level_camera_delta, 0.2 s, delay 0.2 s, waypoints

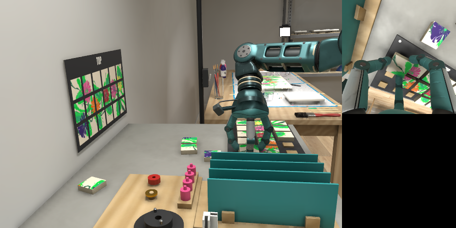R 192 312 730, 0 100 0, 19 0 98, 50, tips 0 -29 151, 30 17 152, -31 18 152. Base. Camera 366, -1 27 96, 100 5 0

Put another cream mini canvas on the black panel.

R500502500499501500486t500507498i482494494m519495494 B500500500
